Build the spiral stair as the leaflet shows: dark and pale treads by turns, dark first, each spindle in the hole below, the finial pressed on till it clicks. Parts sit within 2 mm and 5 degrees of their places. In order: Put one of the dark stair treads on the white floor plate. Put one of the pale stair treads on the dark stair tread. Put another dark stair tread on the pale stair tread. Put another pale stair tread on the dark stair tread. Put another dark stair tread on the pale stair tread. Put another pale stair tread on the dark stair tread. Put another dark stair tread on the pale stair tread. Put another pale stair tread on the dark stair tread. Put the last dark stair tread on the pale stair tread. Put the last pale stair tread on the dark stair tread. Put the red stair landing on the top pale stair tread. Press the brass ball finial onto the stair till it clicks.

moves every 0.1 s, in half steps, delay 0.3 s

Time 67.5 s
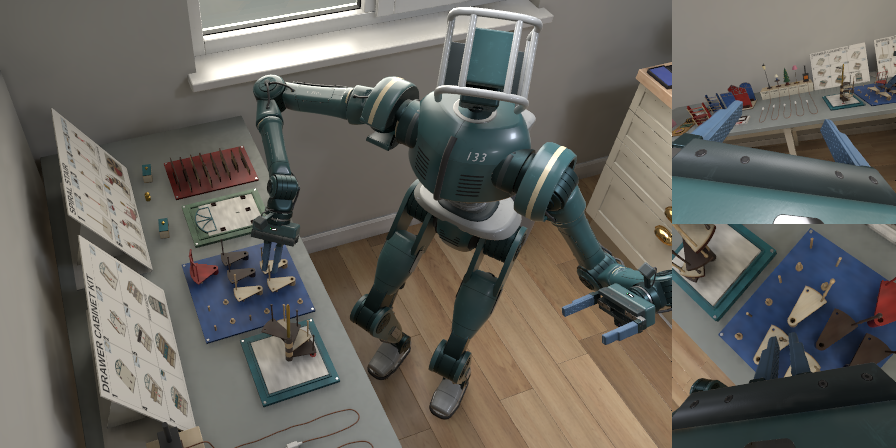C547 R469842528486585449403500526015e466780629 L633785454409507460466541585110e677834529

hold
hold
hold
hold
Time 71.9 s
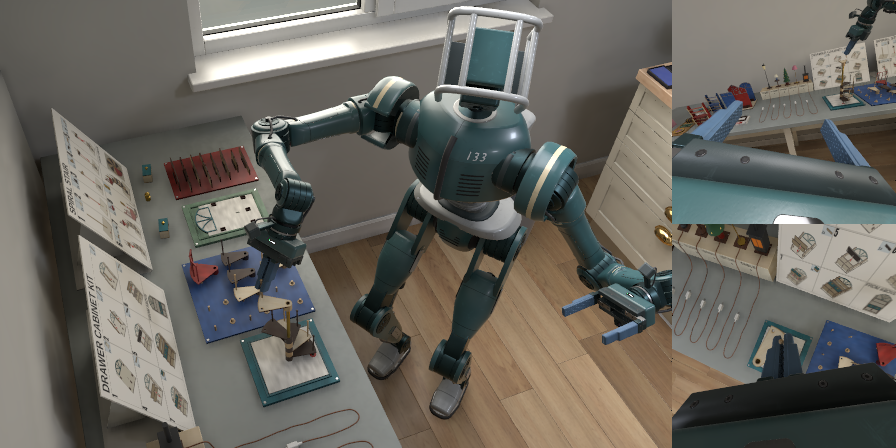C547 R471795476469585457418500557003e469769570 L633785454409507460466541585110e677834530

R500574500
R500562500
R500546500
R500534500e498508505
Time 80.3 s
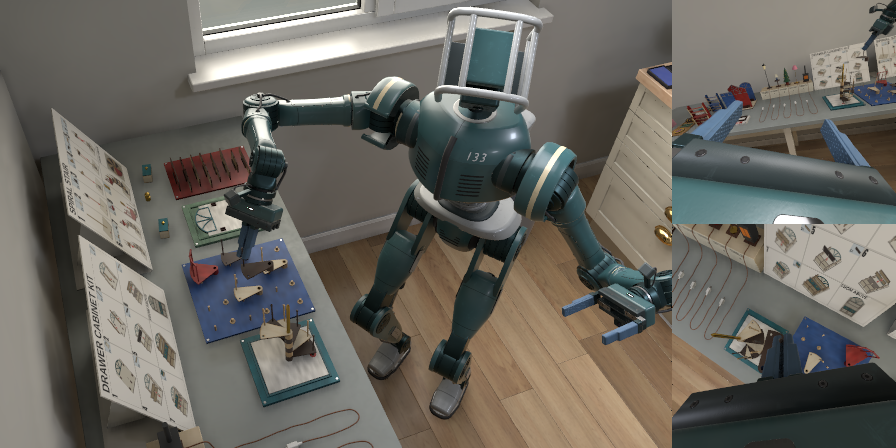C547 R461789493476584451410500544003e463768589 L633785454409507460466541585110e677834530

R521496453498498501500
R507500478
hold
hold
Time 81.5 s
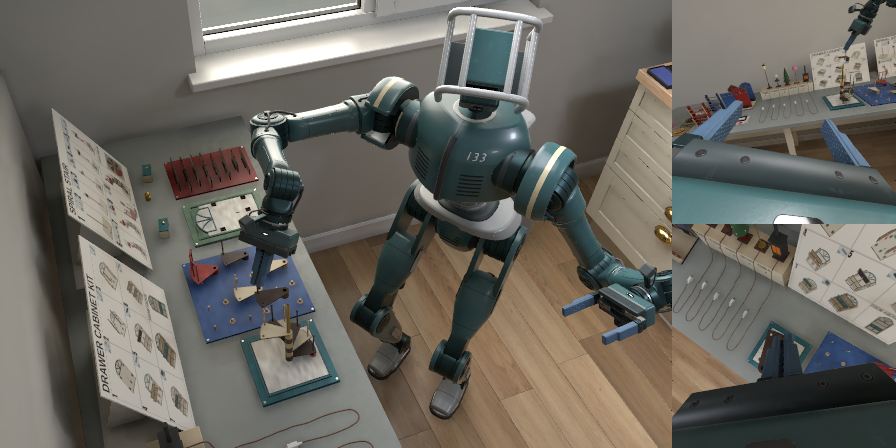C547 R470786473477584450409500542003e469765571 L633785454409507460466541585110e677834529

R503516492
R501522497
R500532500
R500540500
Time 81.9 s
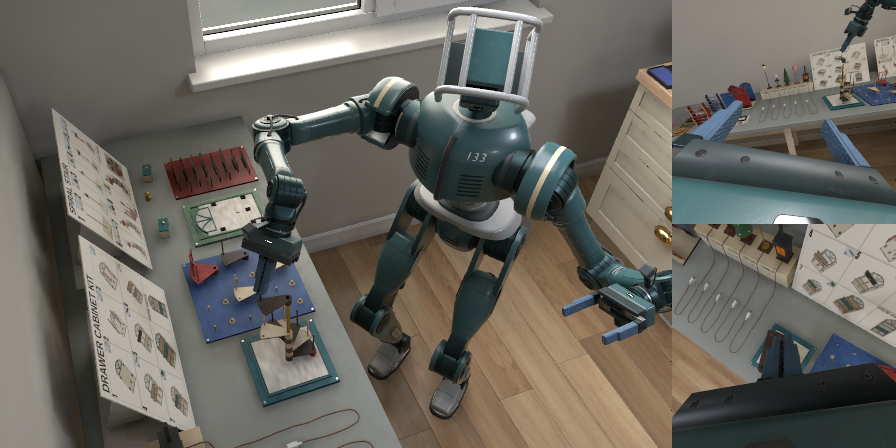C547 R471789470477584450409500542003e471765568 L633785454409507460466541585110e677834529

R502552499
R501560497
R500566500
R500566500
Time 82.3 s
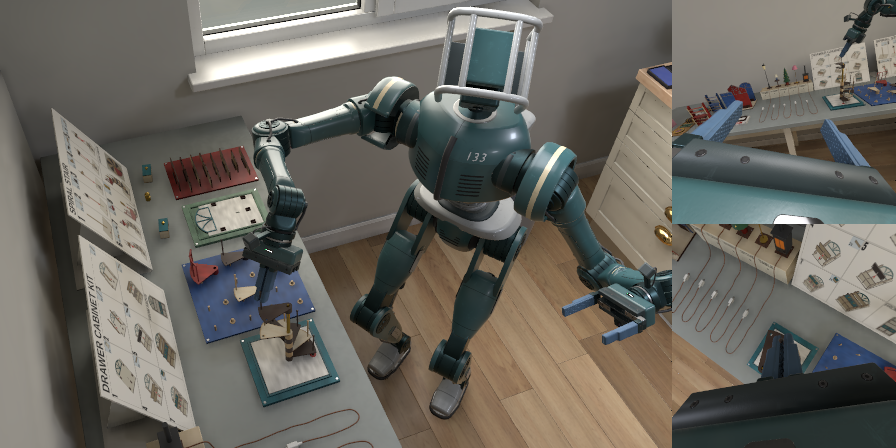C547 R471796470477584450409500542003e470769569 L633785454409507460466541585110e677834529

R500554500
R500538500
R500518500
R500506500
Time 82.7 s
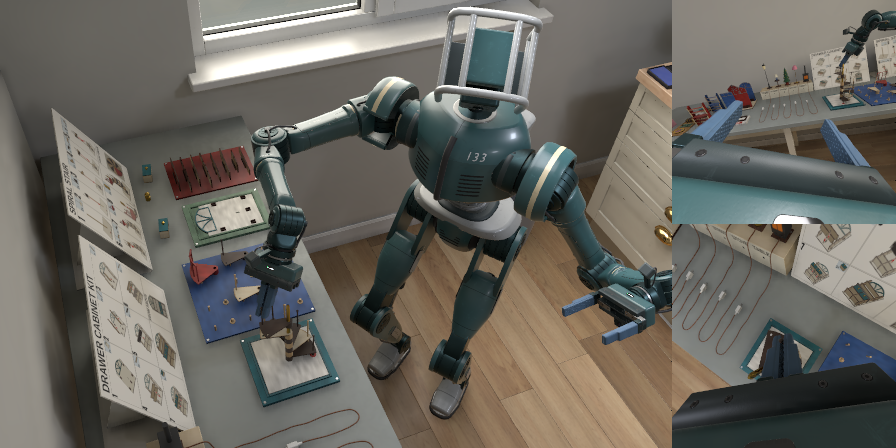C547 R471810470477584450409500542003e470776570 L633785454409507460466541585110e677834529

R500500500
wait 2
R500500500
R500502500
R500506500
R500508500
R500508500501500497500
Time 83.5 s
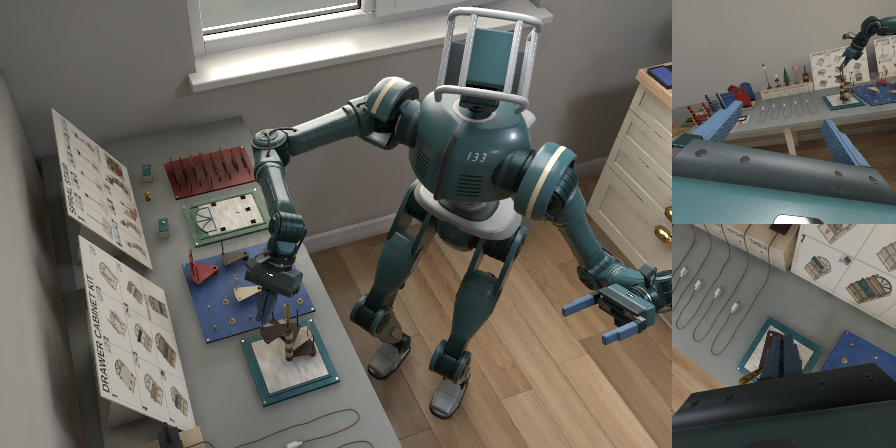C547 R471812470477584450409500542003e470777570 L633785454409507460466541585110e677834529

hold
R500502500501500497500
R500502500
hold
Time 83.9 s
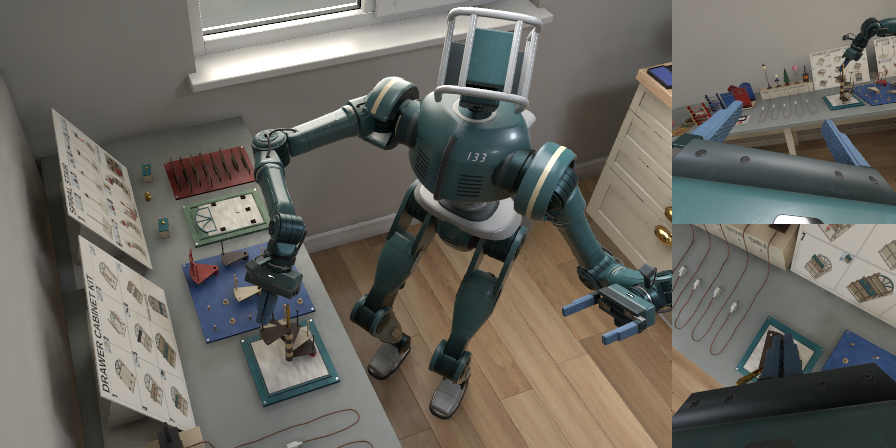C547 R471813470478584450409501542003e470778570 L633785454409507460466541585110e677834529

hold
R500500500500500500512
hold
hold
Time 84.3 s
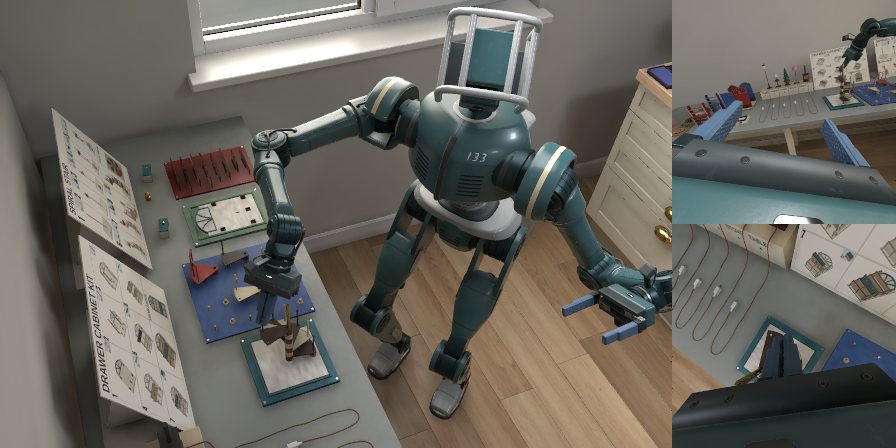C547 R471814470478584451409501542003e470778570 L633785454409507460466541585110e677834529

hold
R501498502
R504486507
R507470517
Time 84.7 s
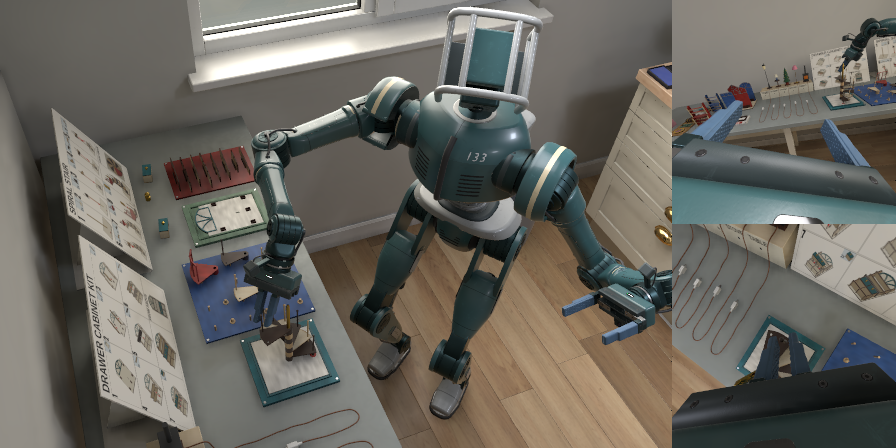C547 R471814470478584451409501542015e470778570 L633785454409507460466541585110e677834529

R514444531500502500500e488466520
R516430548e484462531 Le500500500
R506456571502502499500
R491494591502502499500
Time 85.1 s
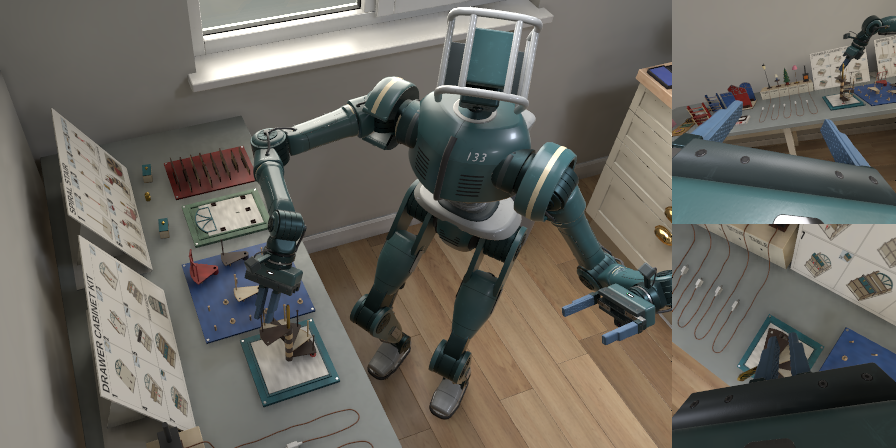C547 R472810472478584451409501542015e468774573 L633785454409507460466541585110e677834529

R480526601502504499500
R478534601
R478538601503502501500
R478538601503504501500
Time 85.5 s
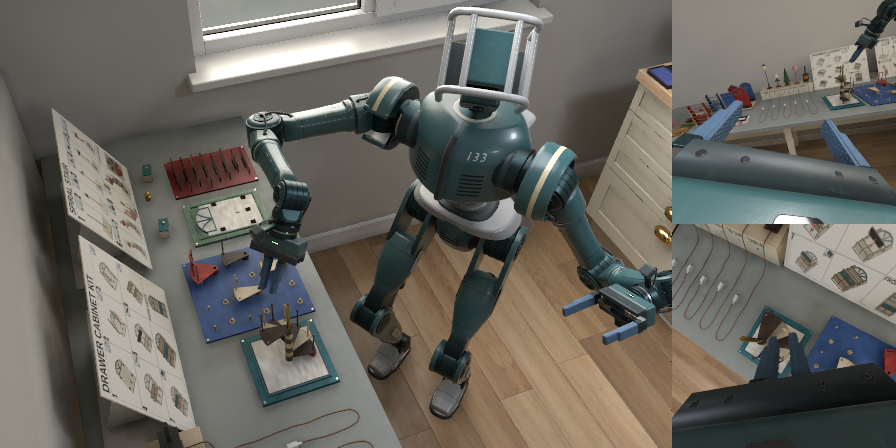C547 R472803488477584451410501544015e463773588 L633785454409507460466541585110e677834529

R482538604
R487538606502502499500
R494534605500502500500
R499532602500504500500
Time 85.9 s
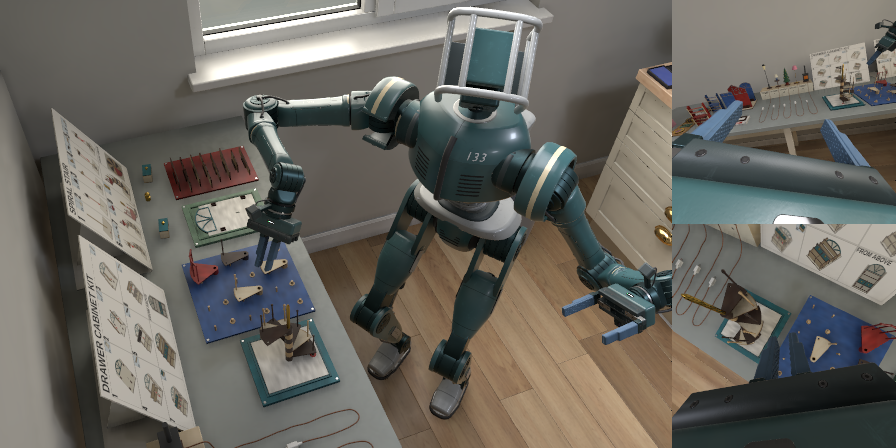C547 R468810510475585453411500546015e462776611 L633785454409507460466541585110e677834529

R502534603502504499500
R502538598
R501550580502502499500
R500560561
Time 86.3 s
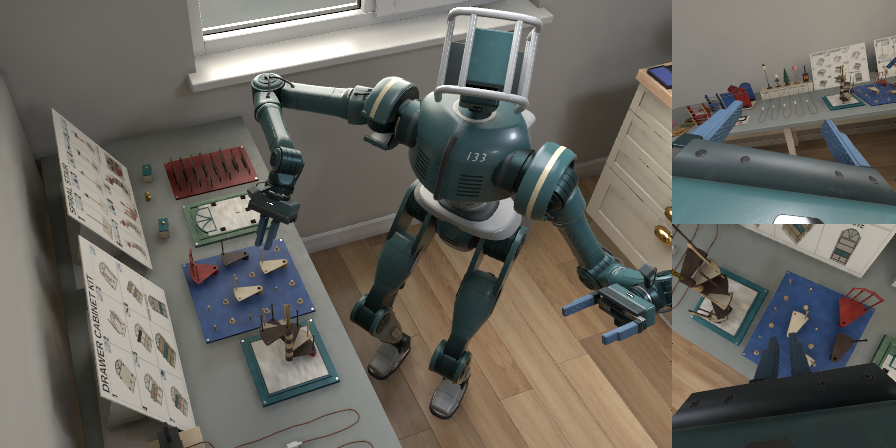C547 R467818532474584453412500548015e467774635 L633785454409507460466541585110e677834529

R499556532500502500500
R498542510
R497524499
hold
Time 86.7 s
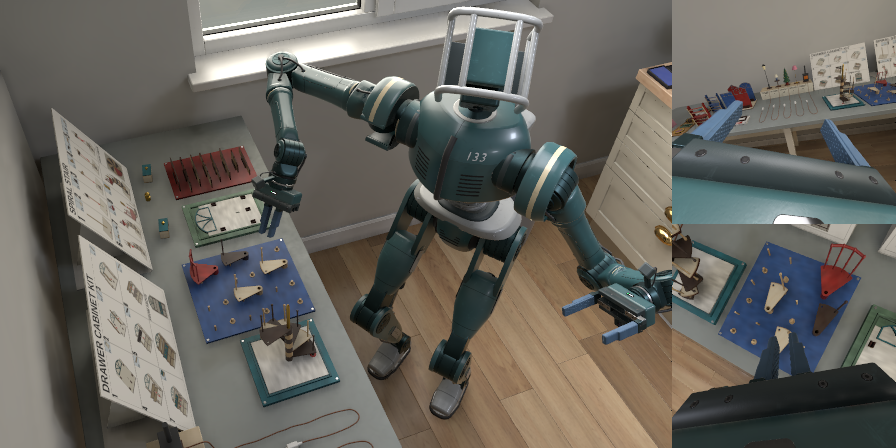C547 R467829548474585454413500550015e474771647 L633785454409507460466541585110e677834529

hold
hold
R497510495
R494522488
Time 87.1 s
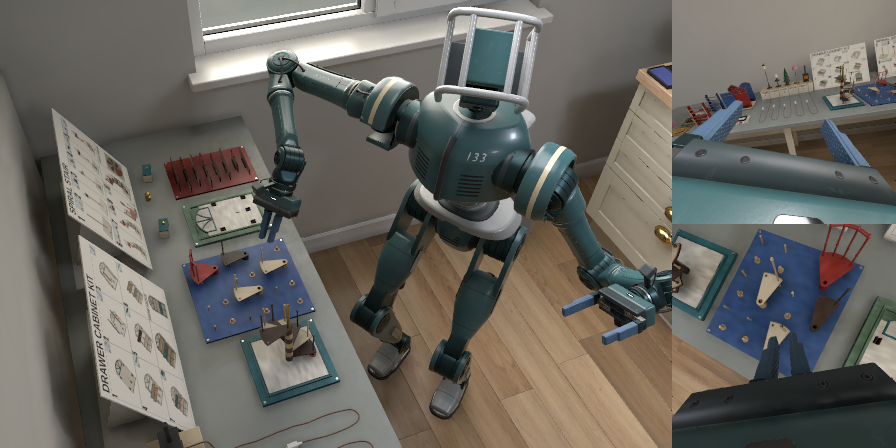C547 R466833548474585454413500550015e474771647 L633785454409507460466541585110e677834529

R491532482
R489538479
R488534481
R493528486
hold
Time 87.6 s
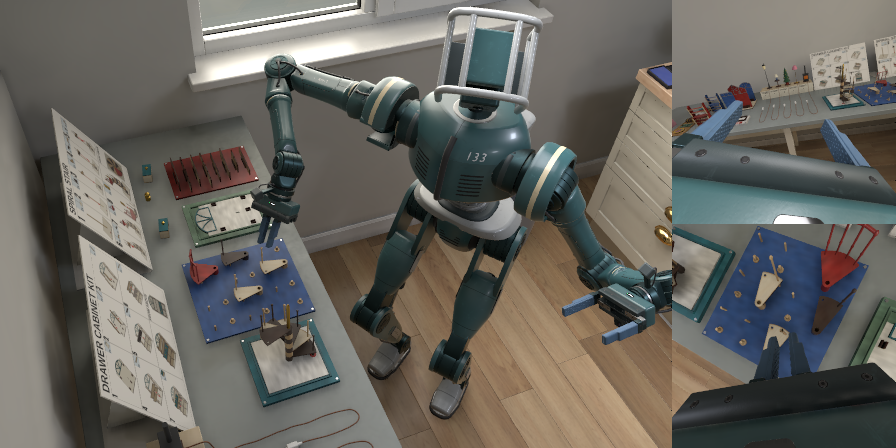C547 R465838545474585454413500550015e471774642 L633785454409507460466541585110e677834529

R499504498
hold
R500500500500500500485
R500500500
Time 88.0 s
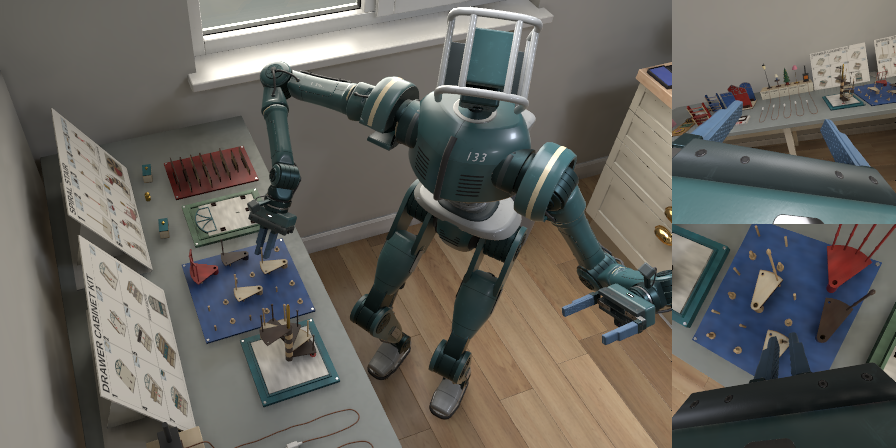C547 R463843543474585454413500550015e470776640 L633785454409507460466541585110e677834529

hold
hold
hold
hold
hold
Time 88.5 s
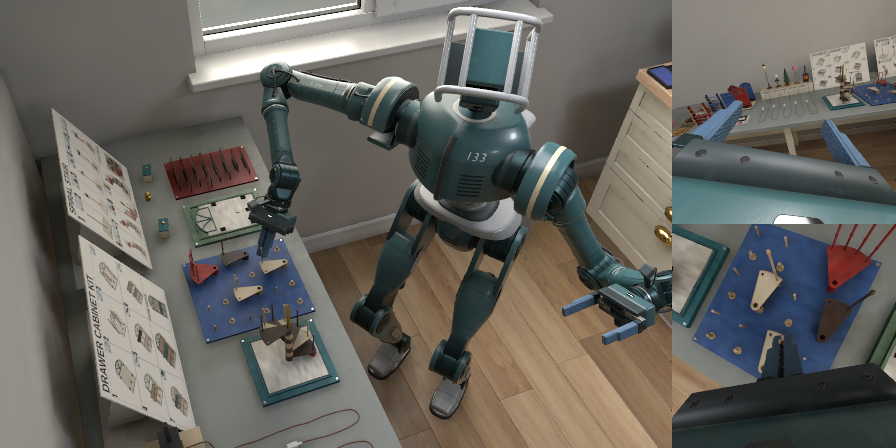C547 R463843543474585454413500550003e470776640 L633785454409507460466541585110e677834529

hold
R500494500
R500484500
R500466500
R500450500
R499430498503498501500
R501408497502494499500
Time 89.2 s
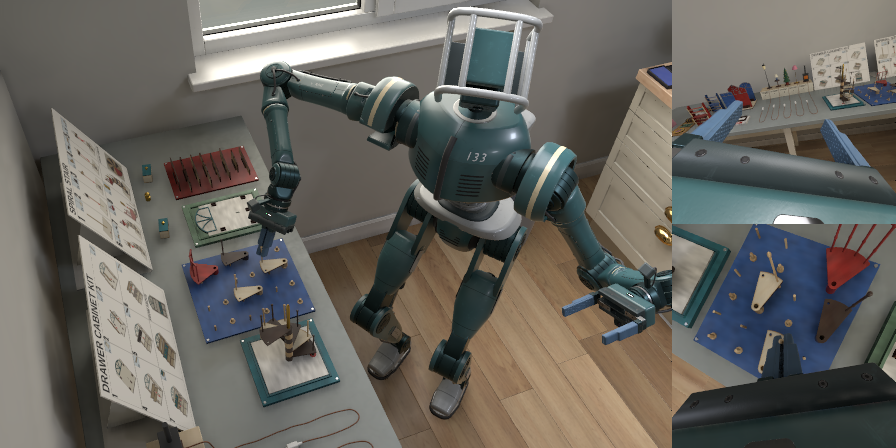C547 R463840543474585454413500550003e470775641 L633785454409507460466541585110e677834529

R501404481500488500500
R503412453500482500500
R504426426500480500500e467502432
R506438411500478500500e465502415
